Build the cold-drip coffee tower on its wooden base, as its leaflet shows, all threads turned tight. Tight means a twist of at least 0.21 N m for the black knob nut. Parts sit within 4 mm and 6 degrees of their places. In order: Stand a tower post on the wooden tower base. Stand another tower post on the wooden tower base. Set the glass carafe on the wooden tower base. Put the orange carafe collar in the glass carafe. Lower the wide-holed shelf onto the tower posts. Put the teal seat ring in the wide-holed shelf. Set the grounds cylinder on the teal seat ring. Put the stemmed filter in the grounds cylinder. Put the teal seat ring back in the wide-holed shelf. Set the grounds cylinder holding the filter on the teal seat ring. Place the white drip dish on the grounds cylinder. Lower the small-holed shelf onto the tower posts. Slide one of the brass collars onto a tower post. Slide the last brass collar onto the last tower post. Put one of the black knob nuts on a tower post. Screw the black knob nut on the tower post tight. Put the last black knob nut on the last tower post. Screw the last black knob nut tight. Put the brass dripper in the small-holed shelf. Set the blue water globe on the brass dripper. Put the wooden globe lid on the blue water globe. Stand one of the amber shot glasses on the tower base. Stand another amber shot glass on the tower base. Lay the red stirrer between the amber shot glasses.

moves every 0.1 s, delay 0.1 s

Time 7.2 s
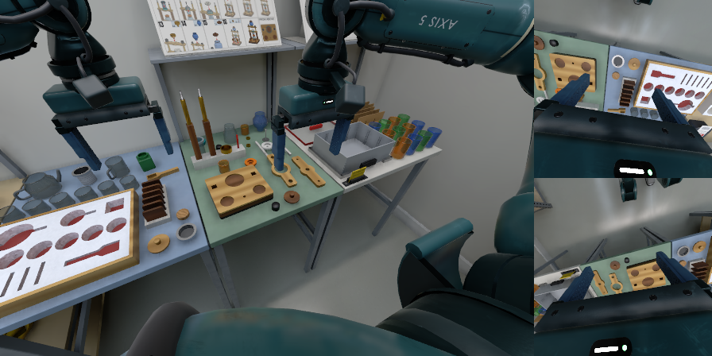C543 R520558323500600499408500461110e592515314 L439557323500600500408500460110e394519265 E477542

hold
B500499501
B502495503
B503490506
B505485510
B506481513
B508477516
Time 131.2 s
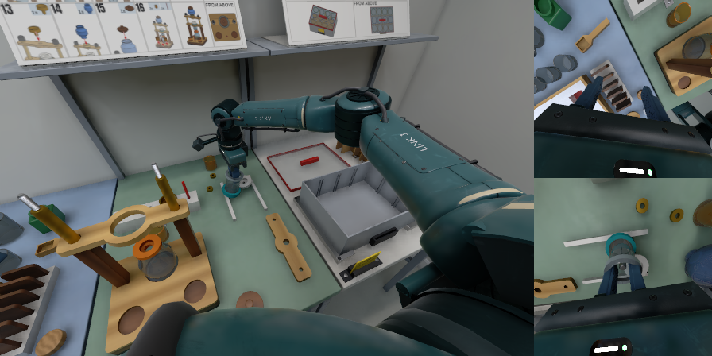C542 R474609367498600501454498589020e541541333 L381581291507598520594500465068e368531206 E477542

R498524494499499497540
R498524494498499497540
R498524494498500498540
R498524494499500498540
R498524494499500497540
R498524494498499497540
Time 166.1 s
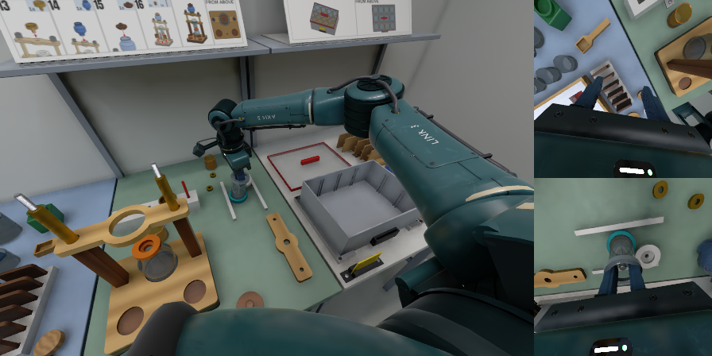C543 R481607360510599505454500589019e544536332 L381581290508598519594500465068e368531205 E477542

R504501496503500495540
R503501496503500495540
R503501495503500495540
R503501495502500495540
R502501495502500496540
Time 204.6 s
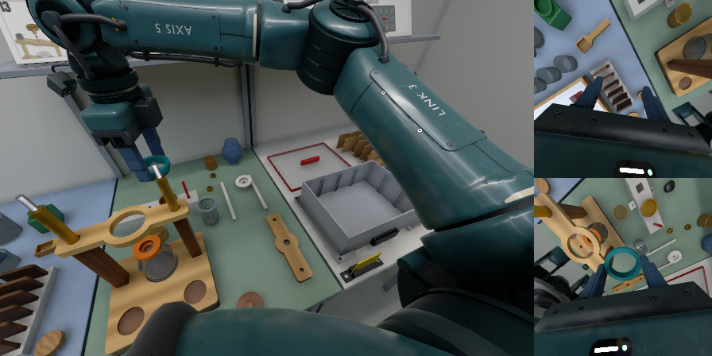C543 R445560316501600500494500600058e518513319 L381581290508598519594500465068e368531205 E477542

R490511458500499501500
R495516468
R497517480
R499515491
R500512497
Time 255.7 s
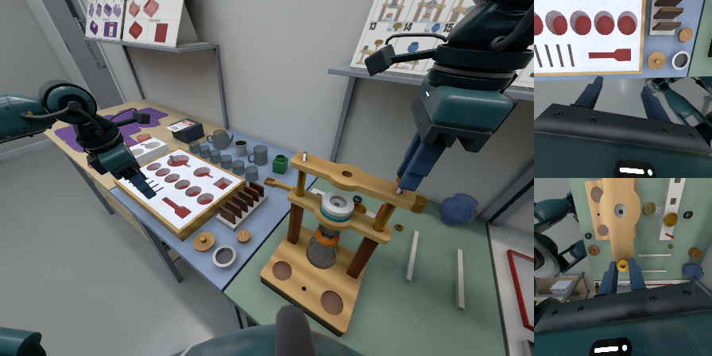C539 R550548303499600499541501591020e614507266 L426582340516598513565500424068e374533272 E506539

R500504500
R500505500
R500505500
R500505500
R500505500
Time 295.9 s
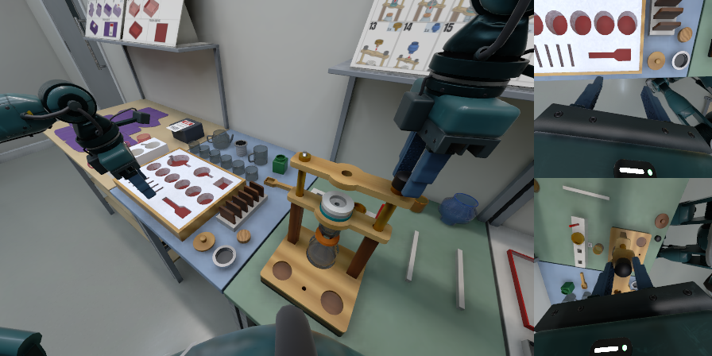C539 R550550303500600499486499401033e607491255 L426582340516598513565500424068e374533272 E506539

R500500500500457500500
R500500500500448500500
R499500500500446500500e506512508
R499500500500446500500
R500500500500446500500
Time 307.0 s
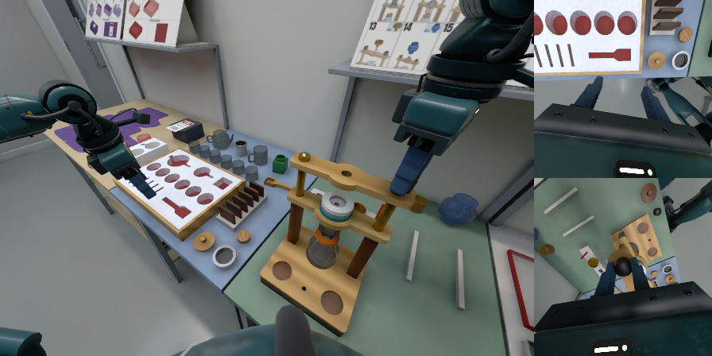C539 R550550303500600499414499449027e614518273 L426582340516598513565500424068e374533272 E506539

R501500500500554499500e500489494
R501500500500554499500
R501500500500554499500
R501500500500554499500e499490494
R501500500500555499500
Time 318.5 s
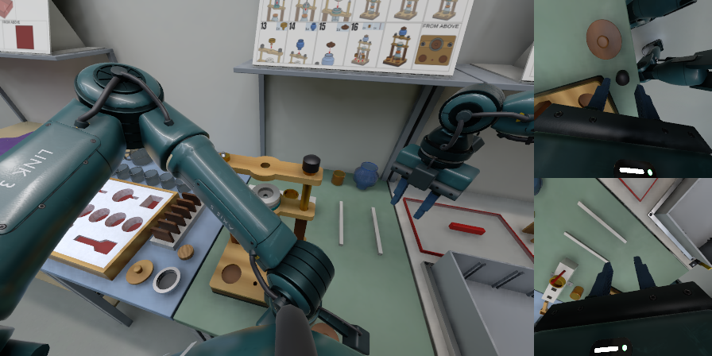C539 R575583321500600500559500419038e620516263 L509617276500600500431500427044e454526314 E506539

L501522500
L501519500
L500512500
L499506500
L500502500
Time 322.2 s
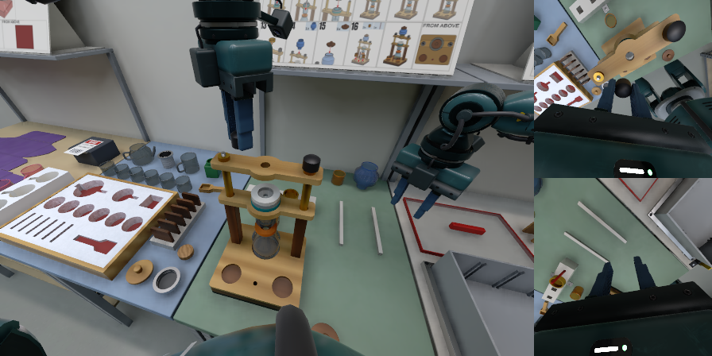C539 R575583321500600500559500419038e620516263 L486539321501600499557499418027e416498296 E506539

L480505519501490501500
L489508510501494500500
L496509504
L500507501500499500500
hold
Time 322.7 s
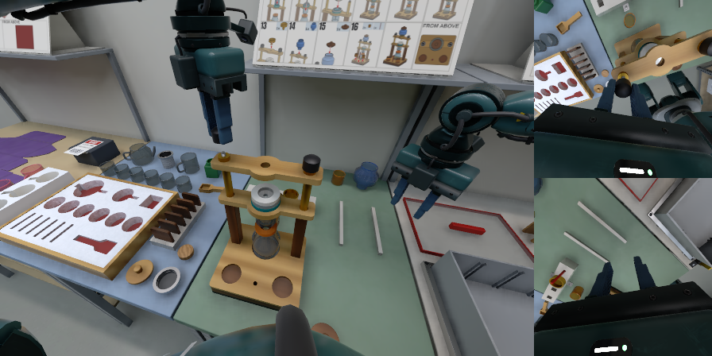C539 R575583321500600500559500419038e620516263 L480543326500600500565500424027e412500296 E506539

L500501500
hold
hold
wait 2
L500503500
L500505499
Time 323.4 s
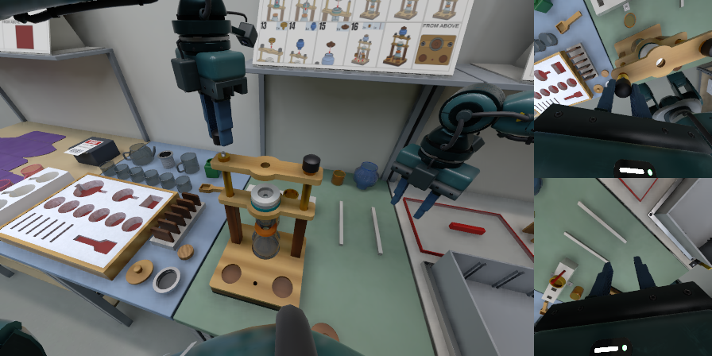C539 R575583321500600500559500419038e620516263 L480543326500600500565500424027e412501296 E506539

L500506499
L500506500
L500506500
L500506500
L500505500
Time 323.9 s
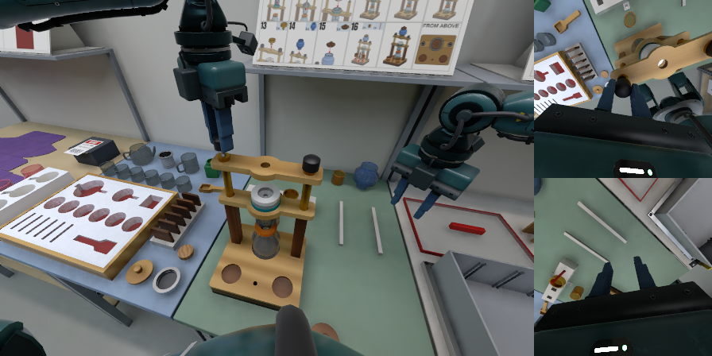C539 R575583321500600500559500419038e620516263 L480546326500600500565500424027e411502296 E506539

L499503500
L500502500
L500503500
L500504500
L500504500
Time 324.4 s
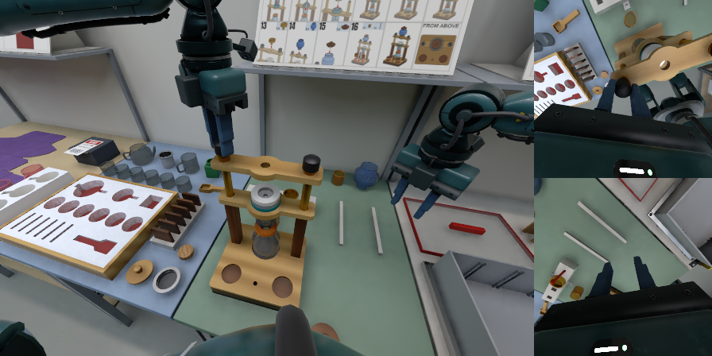C539 R575583321500600500559500419038e620516263 L480548326500600500565500424027e411503297 E506539

L500505500
L500500500
hold
hold
hold
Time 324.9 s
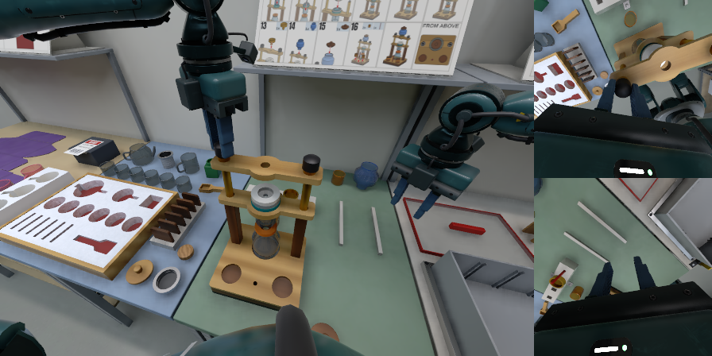C539 R575583321500600500559500419038e620516263 L480548326500600500565500424027e411503297 E506539

hold
hold
L499500500500523500500
L499500500501546499500
L499500501500554499500
L499500501500554500500e499509505
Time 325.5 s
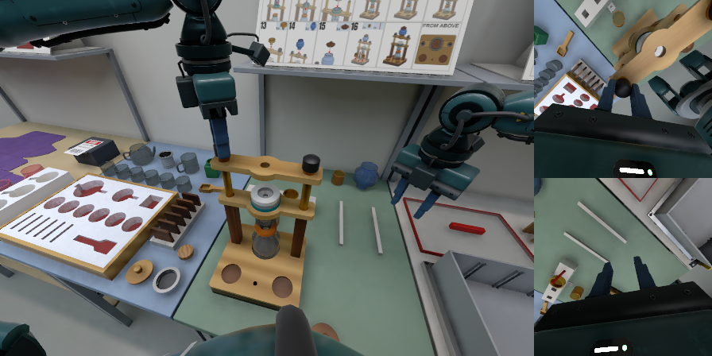C539 R575583321500600500559500419038e620516263 L480548326501600500518500402027e410507299 E506539

L500500500500555500500
L500500500500555500500
L499500500500555500500
L499500500500555500500e501509505
L499500500500555500500
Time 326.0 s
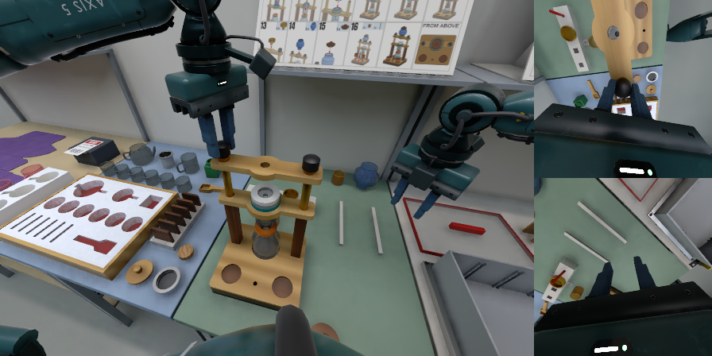C539 R575583321500600500559500419038e620516263 L480549326501600500426501433027e410512302 E506539

L500500500500555500500e502505503
L500500500500555500500e501499500
L500500500500555500500
L499500500500555500500e501499500
L499500500500555501500e501497499
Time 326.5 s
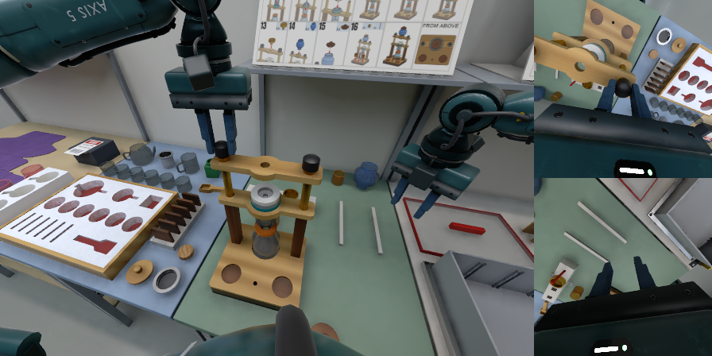C539 R575583321500600500559500419038e620516263 L480548326501600500408501538027e411514303 E506539

L499500500500555501500
L499500500500552500500e501505503
L499500500500532500500
L499500500500512501500
hold
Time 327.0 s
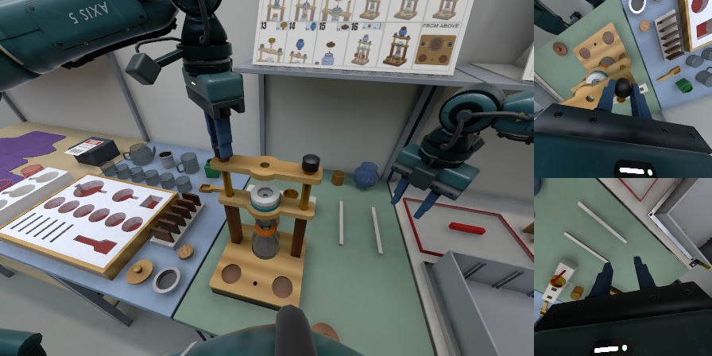C539 R575583321500600500559500419038e620516263 L480549326500600500445500584027e411515304 E506539

L500500500500500500500
hold
L499500500500500500510
L499500500500500500506
L500500500
hold
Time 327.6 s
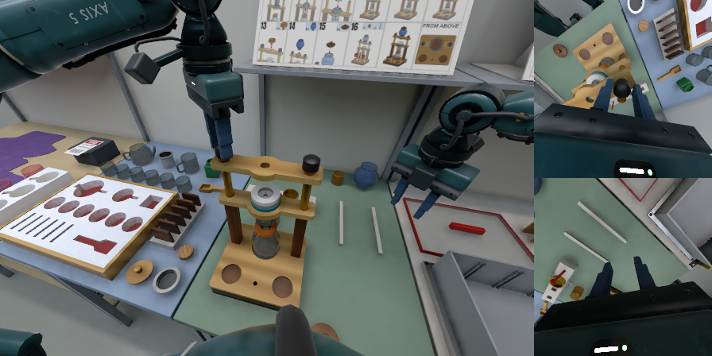C539 R575583321500600500559500419038e620516263 L479549326500600500445500584033e411515303 E506539

L501500500500496500500
L500500500500477500500
L500500500501457500500
L500500500501447500500
L500500500500445500500e499489494
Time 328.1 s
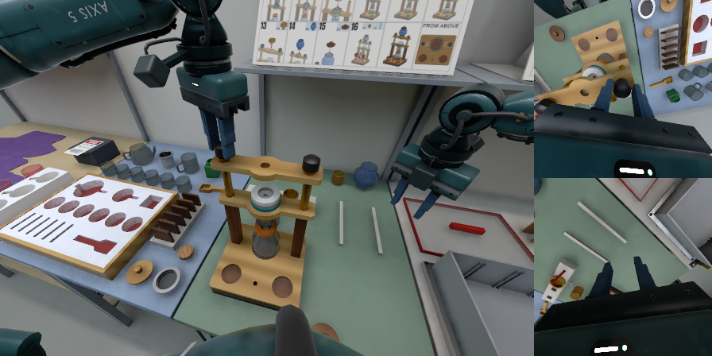C539 R575583321500600500559500419038e620516263 L480549326500600501410500544033e411513303 E506539

L500500500500444500500
L500499500500444500500
L500500500500445500500e499489494
L500500500500445500500
L500500500500445500500
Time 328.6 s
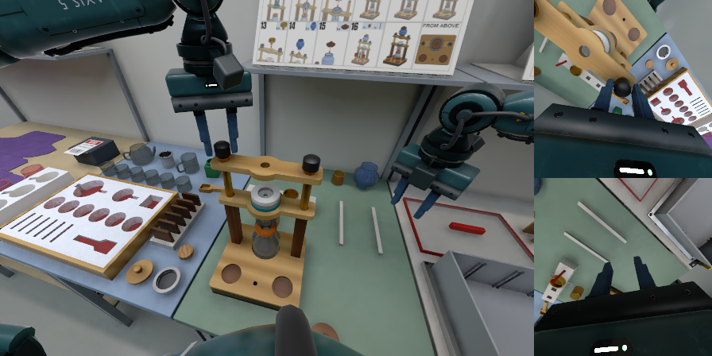C539 R575583321500600500559500419038e620516263 L479549326500600500416500446033e411507299 E506539

L500500500500445499500e500488492
L500500500500445499500
L500500500500445500500
L500500500500445500500
L500500500500445500500e503486491
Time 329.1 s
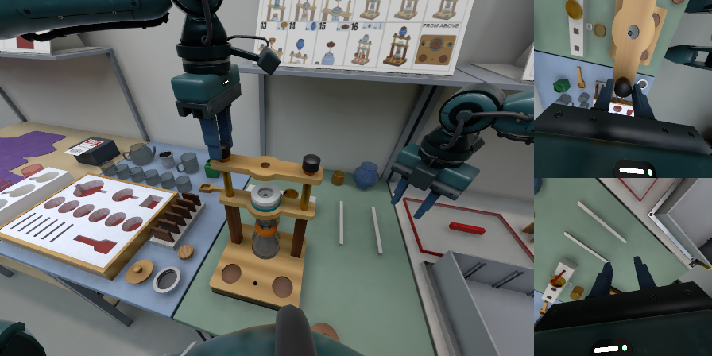C539 R575583321500600500559500419038e620516263 L479549326500600500492500400033e411501296 E506539

L500500500500445500500
L500499500500444500500
L500500500500445500500e504486491
L500500500500445500500
L500500500500445501500
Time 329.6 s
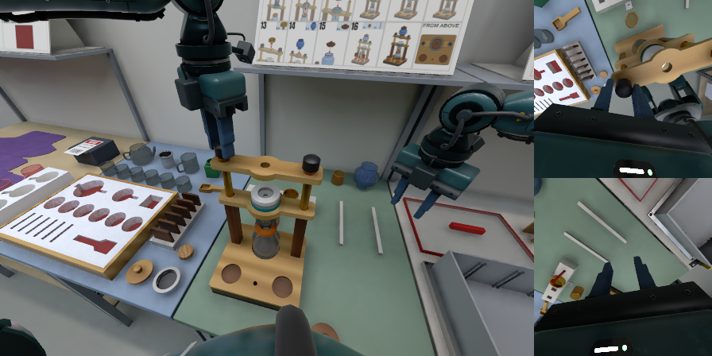C539 R575583321500600500559500419038e620516263 L479549326501600501587500451033e413494291 E506539

L500500500500445500500e507486489
L500500500500445500500
L500500499500445500500
L500500500500445500500
L500500500500445500500e504494496
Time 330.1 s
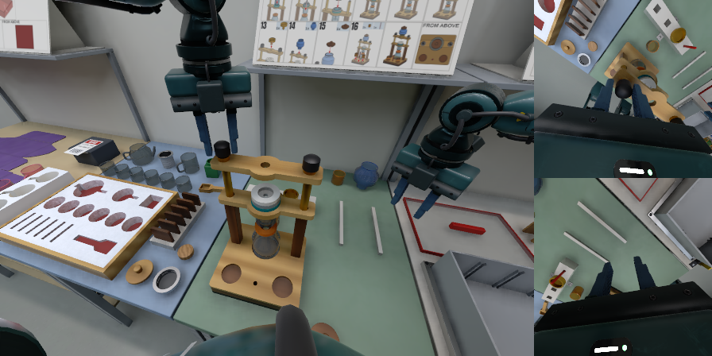C539 R575583321500600500559500419038e620516263 L479549326500600501587499549033e417486285 E506539

L500500500500444500500e500500501
L499500500500444500500e498503503
L500500500500445500500
L500500500499449500500
L500500500500468500500
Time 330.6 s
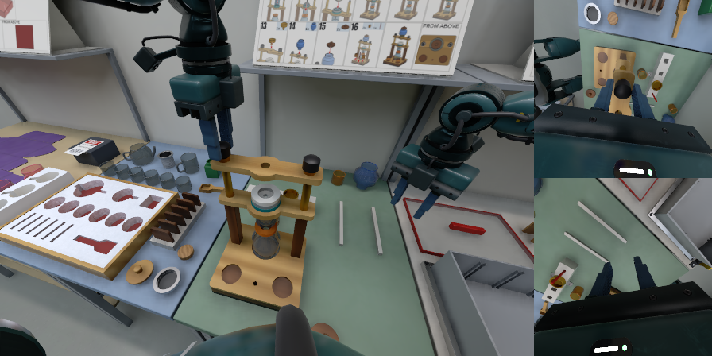C539 R575583321500600500559500419038e620516263 L480549326500600501514499599033e418485284 E506539

L500500500500488500500
hold
L500500500500500500490
hold
hold
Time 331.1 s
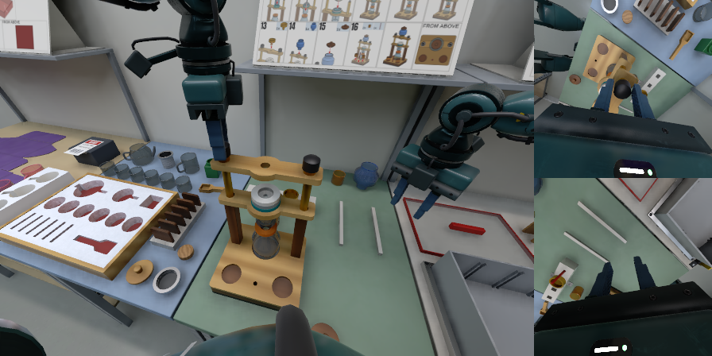C539 R575583321500600500559500419038e620516263 L479549326500600501494499600027e418484283 E506539

hold
L500499500500504500500
L500500500500523500494
L500500500500542500500
L500500500500552500500
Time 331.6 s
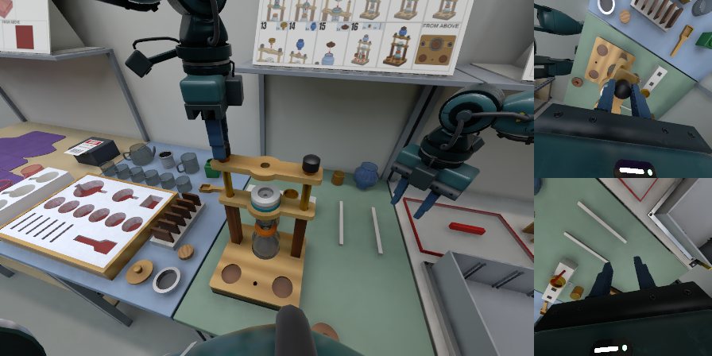C539 R575583321500600500559500419038e620516263 L479549326500600501526499597027e416487285 E506539

L500500500500554500500
L500500500500554500500
L500500500500553500500
L500499500500553500500e496512508
L499499500500554500500
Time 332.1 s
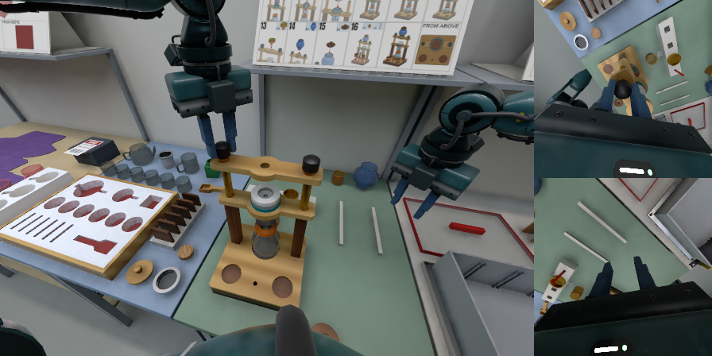C539 R575583321500600500559500419038e620516263 L480549326501600501592499540027e413495291 E506539

L499499500500554500500
L499499500500553501500
L500499500500553501500e499510508
L500499500500554501500
L499499499500554500500
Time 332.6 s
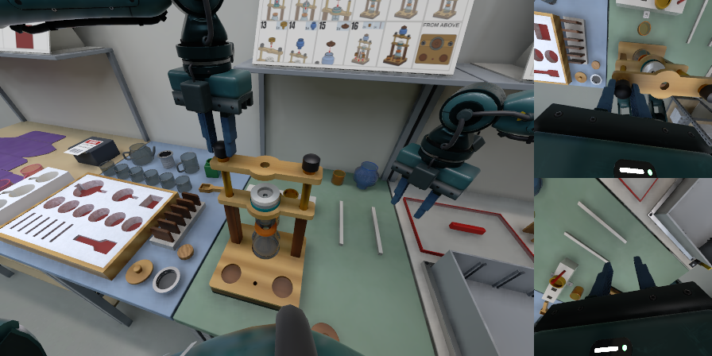C539 R575583321500600500559500419038e620516263 L480549326501600501583500445027e411501296 E506539

L499499500500554500500e498510506
L499499500500554501500
L499499500500554501500
L499499500500554500500
L499499500500554500500e500509505
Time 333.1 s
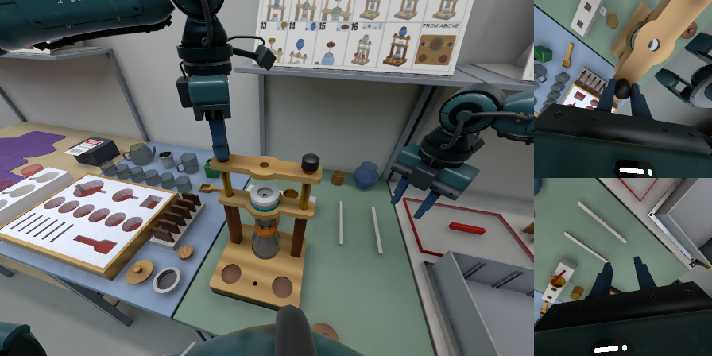C539 R575583321500600500559500419038e620516263 L479549326501600500488500401027e410508300 E506539

L500499500500553500500
L500499500500553500500
L500499500500554500500e501507504
L499499500500554500500
L500499499500554500500
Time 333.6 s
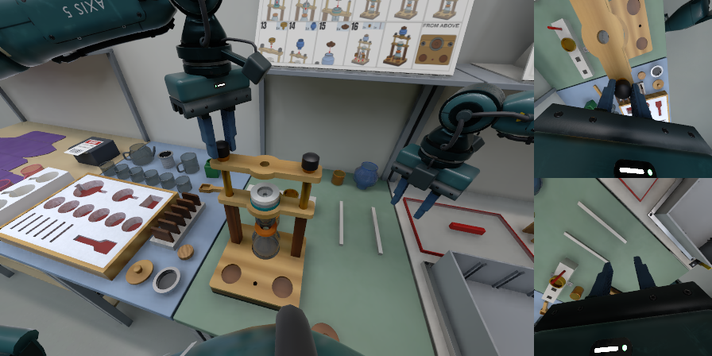C539 R575583321500600500559500419038e620516263 L479549326501600500410501456027e410513302 E506539

L500499499500554501500e501503502
L500499500500554501500e501497499
L499499500500554500500
L499499500500553500500
L500499500500550501500e502506504
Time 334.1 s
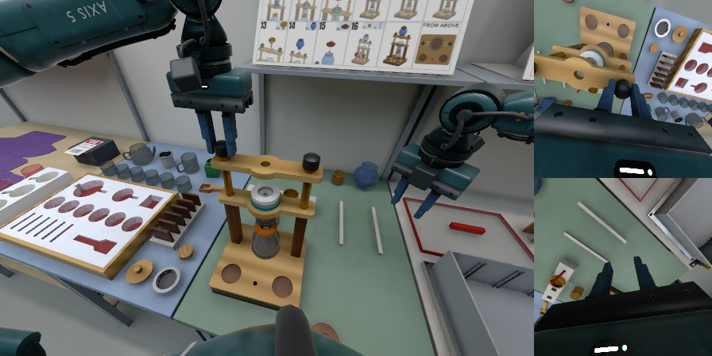C539 R575583321500600500559500419038e620516263 L479549326501600500414501552027e410516304 E506539

L500499500500532501500
hold
hold
hold
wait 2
L500499499
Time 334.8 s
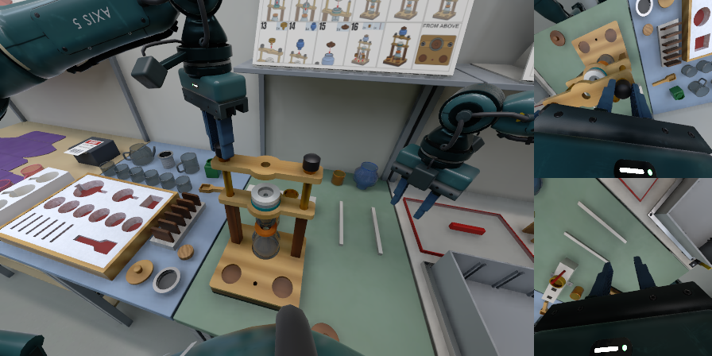C539 R575583321500600500559500419038e620516263 L480549326501600500432500573027e411517304 E506539

hold
hold
hold
L499498500500501500510
L499498500500501500506
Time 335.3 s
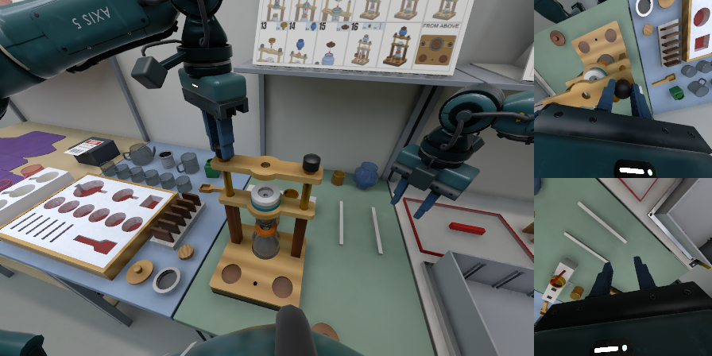C539 R575583321500600500559500419038e620516263 L479549326501600500433500574037e411517304 E506539

L500500500
hold
L500501500500488500500
L500500500500467500500
L500500500500452500500
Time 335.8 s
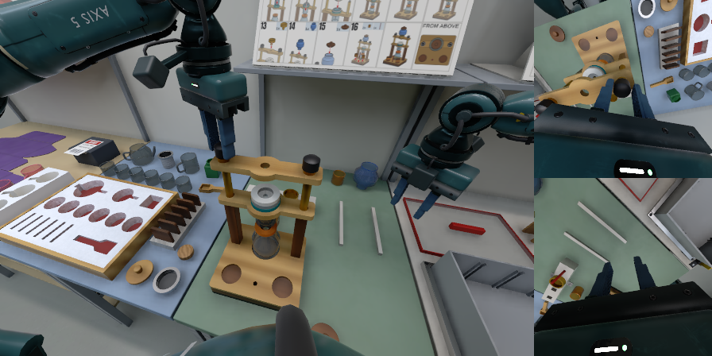C539 R575583321500600500559500419038e620516263 L479549326501600500418500557033e411516304 E506539

L500499500500447500500e498489494
L500500500500446500500
L500500500500446500500
L500500500500447500500e500490495
L500500500500447500500
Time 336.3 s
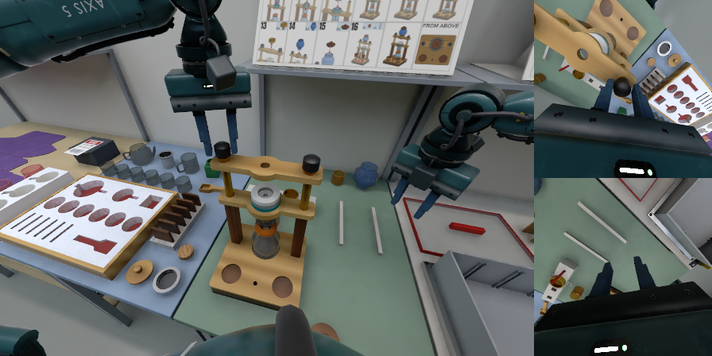C539 R575583321500600500559500419038e620516263 L479549326500600501411501454033e410510301 E506539

L500500499500446500500
L500500500500446500500e500488493
L500500500500447500500
L500499500500447500500
L500500500500446500500e501488493
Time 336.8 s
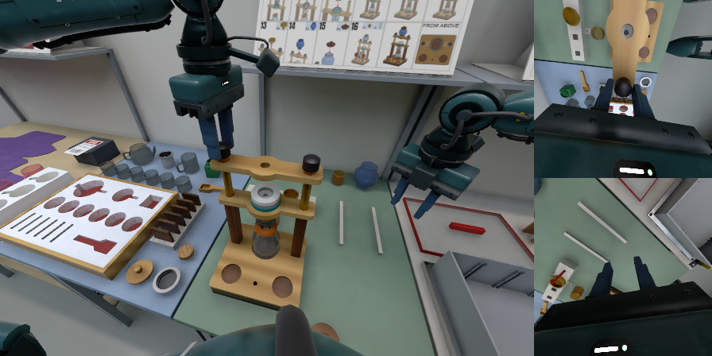C539 R575583321500600500559500419038e620516263 L479549326500600500491500400033e410505298 E506539

L500500500500446500500
L500500500500447500500
L500500500500447500500e502488492
L500500500500446500500
L500499500500446500500
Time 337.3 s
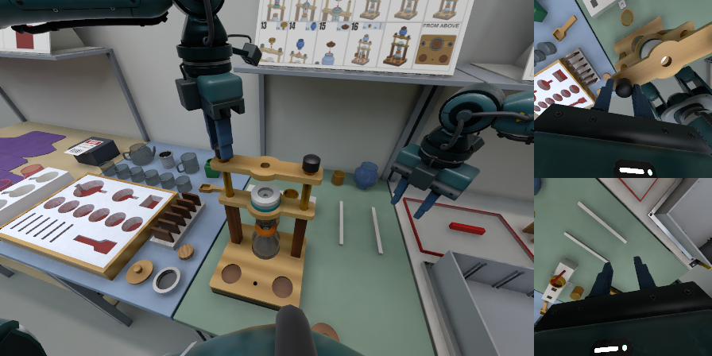C539 R575583321500600500559500419038e620516263 L479549326500600500579500438033e412498294 E506539

L500500500500447500500e504486491
L500500500500447500500
L500500500500447500500
L500500500500447500500
L500500500500446501500e508485488
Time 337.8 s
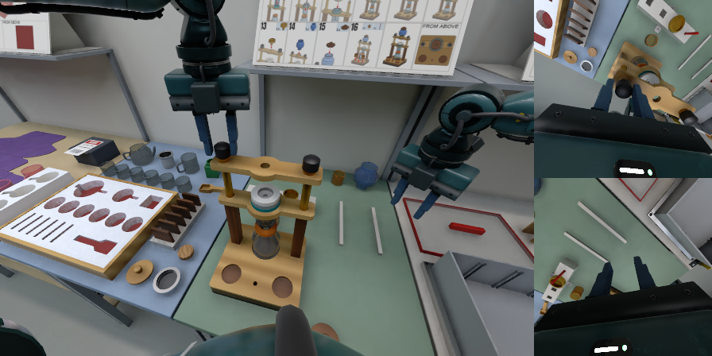C539 R575583321500600500559500419038e620516263 L479549326501600500597499523033e414492289 E506539

L500500500500446501500
L500499500500447500500
L500500500500447500500e503493495
L500500500500447500500e500499500
L500500500500447500500
